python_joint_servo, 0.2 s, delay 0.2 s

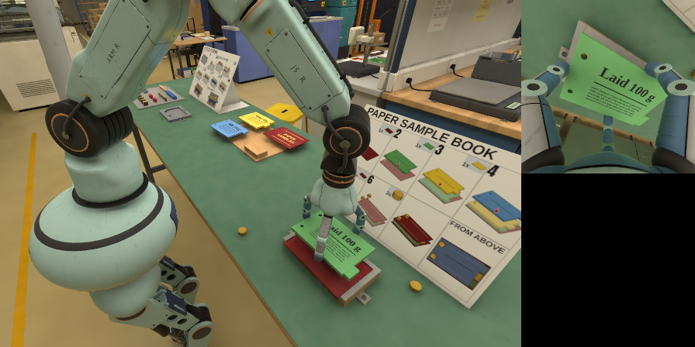R joints 42 35 101 7 41 37, 376 -338 80, 0 1 -100, 11 -99 -1, 117, tips 0 -67 147, 57 32 147, -58 34 147. Torso joints 307. Base. Camera 66 -624 527, 37 73 -58, 88 -47 -2
arm.servo_j([0.726, 0.610, 1.760, 0.118, 0.710, 0.648])
arm.gripper.move(0.117)
arm.move_thumb(0.000, -0.067, 0.147)
arm.move_index(0.057, 0.032, 0.147)
arm.move_middle(-0.058, 0.034, 0.147)
torso.move(0.307)
base.move(0.000, 0.000, 0.000)

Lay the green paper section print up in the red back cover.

arm.servo_j([0.737, 0.613, 1.809, 0.137, 0.653, 0.618])
arm.gripper.move(0.103)
arm.move_thumb(0.000, -0.061, 0.148)
arm.move_index(0.043, 0.028, 0.148)
arm.move_middle(-0.044, 0.027, 0.148)
